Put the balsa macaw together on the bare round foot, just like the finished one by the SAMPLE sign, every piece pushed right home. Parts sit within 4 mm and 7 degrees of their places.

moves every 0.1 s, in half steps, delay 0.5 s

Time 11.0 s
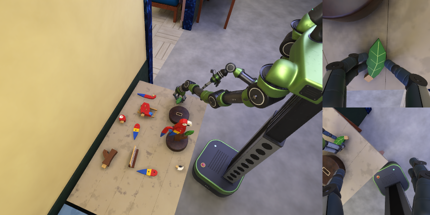C555 R613796513478597511588515545126t500425646i512574647m488574647e709754462 L554837511500600500412500547032t500525645i512476647m488475647e603738435

L471476529517510519500
L471472534518512520500
L473468538522516522500
L477464542524520523500
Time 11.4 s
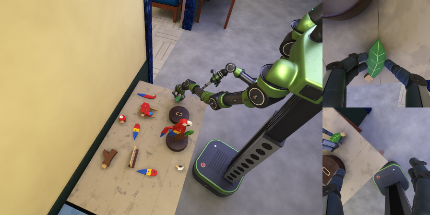C555 R613796513478597511588515545126t500425646i512574647m488574647e709754462 L551834513495600504413494549032t500525645i512476647m488475647e604740433

L484462546525524521500
L492460549523528520500
L502462548521532519500
L512464547519536518500
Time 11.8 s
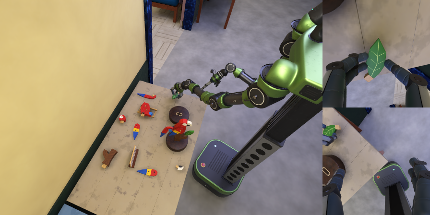C555 R613796513478597511588515545126t500425646i512574647m488574647e709754462 L545830519483597515418478553032t500525645i512476647m488475647e604740432

L522470541517540515500
L533474535512542512500
L543484525507544509500
L550492518501544505500
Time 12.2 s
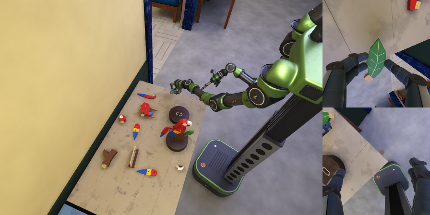C555 R613796513478597511588515545126t500425646i512574647m488574647e709754462 L542824527475592529428462559032t500525645i512476647m488475647e604741431

L554502506496544502500
L554510495491542499500
L555520481483540497500
L552528470477538496500
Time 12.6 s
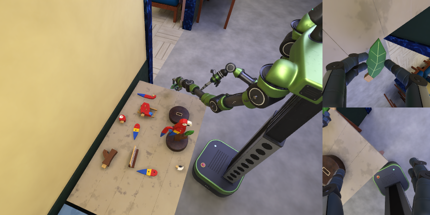C555 R613796513478597511588515545126t500425646i512574647m488574647e709754462 L546818536475586544449450570032t500525645i512476647m488475647e605742429

L548534458472534497500
L540538447470530496500
L533536440467524497500
L525534438467520497500
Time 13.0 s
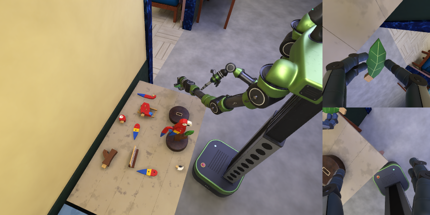C555 R613796513478597511588515545126t500425646i512574647m488574647e709754462 L555819537486587547470451582032t500525645i512476647m488475647e605743427

L518530441467516497500
L513528443469512498500
L508522447472508500500
L504520449475506499500
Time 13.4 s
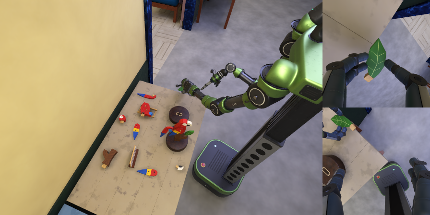C555 R613796513478597511588515545126t500425646i512574647m488574647e709754462 L563825531495593536485464592032t500525645i512476647m488475647e606744425

L503518455478504501500
L502516462481502501500
L501516470486500501500
L501518482491500499500
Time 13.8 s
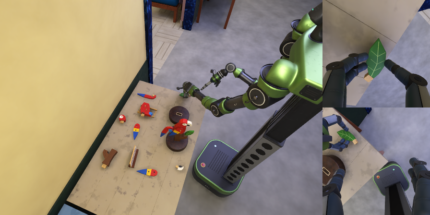C555 R613796513478597511588515545126t500425646i512574647m488574647e709754462 L567831520500599516495484599032t500525645i512476647m488475647e606745424

L501516491
L500512496
hold
hold
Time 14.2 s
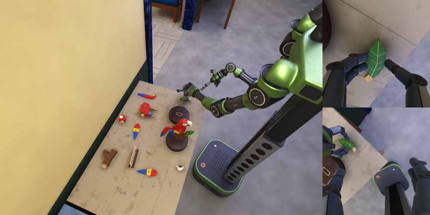C555 R613796513478597511588515545126t500425646i512574647m488574647e709754462 L567835512500600503497497600032t500525645i512476647m488475647e606745423

hold
Lt500492498i500507498m500506499
Lt500497499i500502499m500502499
Lt500501500i500499500m500499500
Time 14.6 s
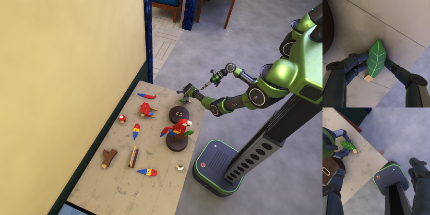C555 R613796513478597511588515545126t500425646i512574647m488574647e709754462 L567838511500600500497500600032t500525645i512476647m488475647e606745424

Lt500502500i500498500m500498500
Lt500503500i500497500m500497500
Lt500504500i500496500m500496500
Lt500510500i500489500m500490500
Li500491500m500492500
hold
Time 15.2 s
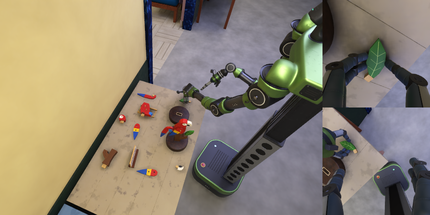C555 R613796513478597511588515545126t500425646i512574647m488574647e709754462 L567838510500600500497500600034t500526645i512475647m488474647e605745424

hold
hold
L501494498
L501488498
L501476498
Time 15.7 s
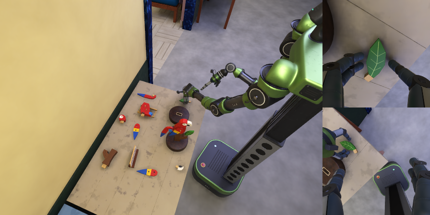C555 R613796513478597511588515545126t500425646i512574647m488574647e709754462 L567838511500600500497500600052t500535645i512466647m488466647e605745424

L501464498
L501450498
L501438498
L501442498
L502456497
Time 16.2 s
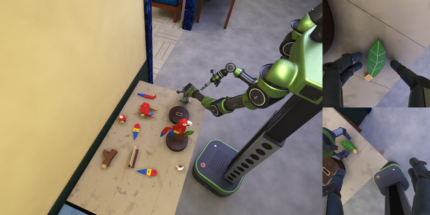C555 R613796513478597511588515545126t500425646i512574647m488574647e709754462 L567837511500600500497500600056t500537645i512464647m488464647e606745424

L501474498
hold
hold
hold
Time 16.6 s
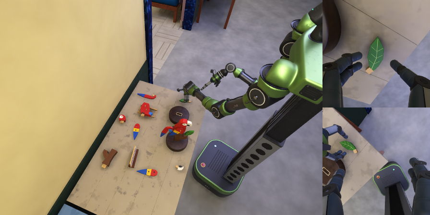C555 R613796513478597511588515545126t500425646i512574647m488574647e709754462 L567830511500600501497499600056t500537645i512464647m488464647e607747421

L502494492499502502500t500502500i500498500m500498500
L503488483501504503500
L508480467501508505500
L509470452502512508500
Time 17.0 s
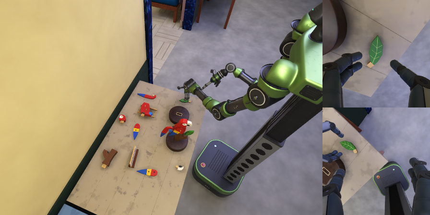C555 R613796513478597511588515545126t500425646i512574647m488574647e709754462 L567824511500600501497499600056t500537645i512464647m488464647e608748419

L513462438502516513500
L513456426503518515500
L515458416504520516500
L518460406503522518500
L520468396505524519500
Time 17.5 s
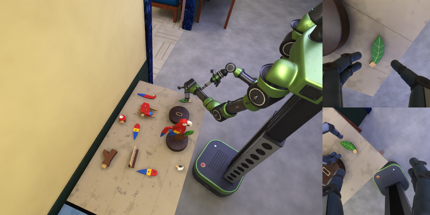C555 R613796513478597511588515545126t500425646i512574647m488574647e709754462 L567823509499600500499500600059t500539645i512463647m488463647e610749416

L521476389506528522500
L522492383505530524500
L522506379505530524500
L523522381505528524500
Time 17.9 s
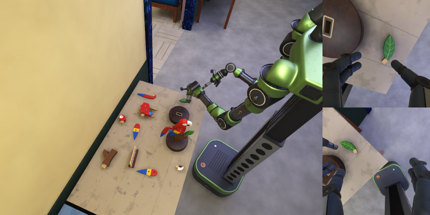C555 R613796513478597511588515545126t500425646i512574647m488574647e709754462 L569816497490599503509498600060t500539645i512462647m488462647e617753403

L521534385506528522500
L520542396504526521500
L519542409503522518500
L514534432503516515500
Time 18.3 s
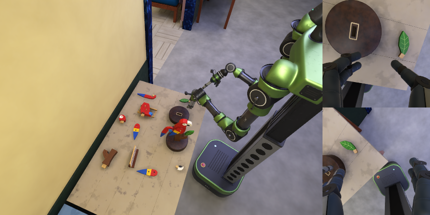C555 R613796513478597511588515545126t500425646i512574647m488574647e709754462 L573811479479597509525497597060t500539645i512462647m488462647e628756385

L511524453501510510500
L505514475501506505500
hold
L502502497
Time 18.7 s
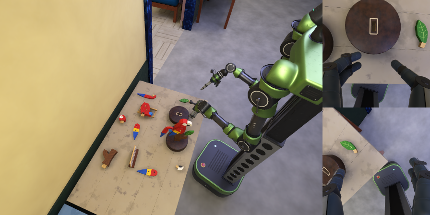C555 R613796513478597511588515545126t500425646i512574647m488574647e709754462 L576816459468593516542498591060t500539645i512462647m488462647e641753369

hold
hold
L498506499
L495516501
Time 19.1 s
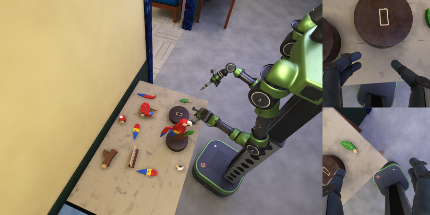C555 R613796513478597511588515545126t500425646i512574647m488574647e709754462 L578821450463591520549500587060t500539645i512462647m488462647e649750364

L487532506
L482544510
L480548511
L480548511
L482538510
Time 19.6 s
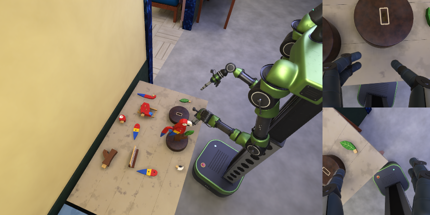C555 R613796513478597511588515545126t500425646i512574647m488574647e709754462 L578821450463591521549500587060t500539645i512462647m488462647e649750364

L485526510
L488514509
L489510507
L491508507
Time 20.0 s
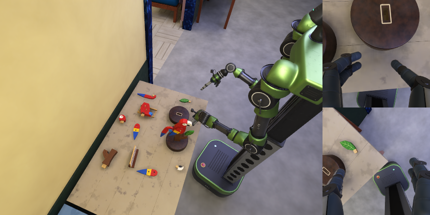C555 R613796513478597511588515545126t500425646i512574647m488574647e709754462 L575828451463591521549500587060t500539645i512462647m488462647e646752367

L490508508
L488506509
L487504511
L484502511
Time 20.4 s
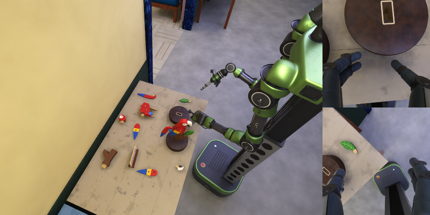C555 R613796513478597511588515545126t500425646i512574647m488574647e709754462 L572834453463591521549500587060t500539645i512462647m488462647e643753371

L480500514
L475498518
L473500519
L474498520
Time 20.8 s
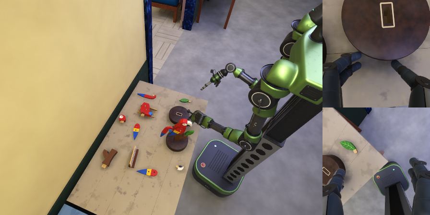C555 R613796513478597511588515545126t500425646i512574647m488574647e709754462 L570835454463591521549500587060t500539645i512462647m488462647e641754373

L473498519i500501500
L474498520
L474498520
L474498520
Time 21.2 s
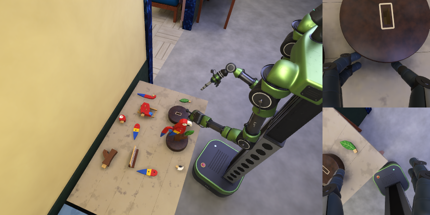C555 R613796513478597511588515545126t500425646i512574647m488574647e709754462 L568836456464591521550500587061t500539645i512461647m488462647e639754375

L475498518i500502500
L475498518t500499501
L475498518
L474498520
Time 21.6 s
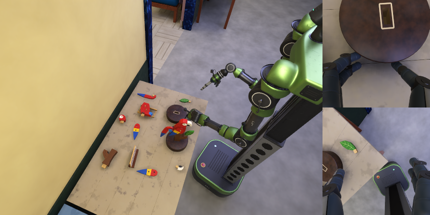C555 R613796513478597511588515545126t500425646i512574647m488574647e709754462 L564836459464591521549500587061t500539645i512461647m488462647e635755378

L474500520
L475500518i500503500
L476498516
L480498514
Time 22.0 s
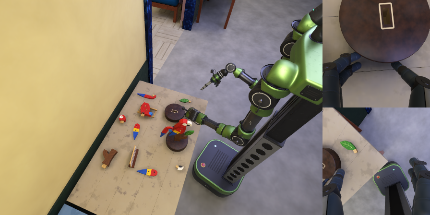C555 R613796513478597511588515545126t500425646i512574647m488574647e709754462 L560836462464591521549500587061t500539645i512461647m488462647e632755381

L485498510t500500499
hold
Li500504500
L496498502
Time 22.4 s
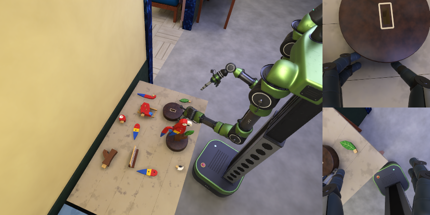C555 R613796513478597511588515545126t500425646i512574647m488574647e709754462 L557836465464591521549500587060t500539646i512461647m488462647e629756384

Lt500499500
hold
hold
L501498498
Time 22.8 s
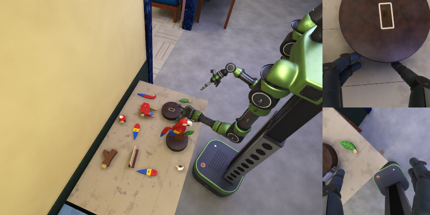C555 R613796513478597511588515545126t500425646i512574647m488574647e709754462 L554836466464591521549500587061t500539645i512461646m488462647e627756386

L509496493
L517484487
L526470483
L533448480i500499500
L535434479i500498500
L532438482
L524452486
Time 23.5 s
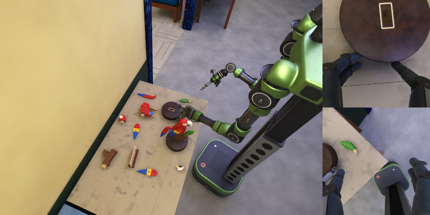C555 R613796513478597511588515545126t500425646i512574647m488574647e709754462 L555836466463591521549500587060t500539645i512462647m488462647e627756386

L514472492i500499500
hold
hold
hold
